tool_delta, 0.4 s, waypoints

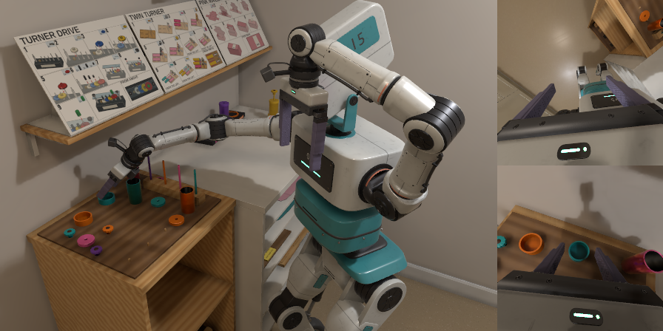R -505 813 1306, -61 77 19, 29 0 96, 76. L 120 451 891, 0 100 0, -42 0 91, 128. Base. Camera 876, 0 48 88, 100 0 0

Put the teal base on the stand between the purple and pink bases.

R491500529500500500500 B500500500
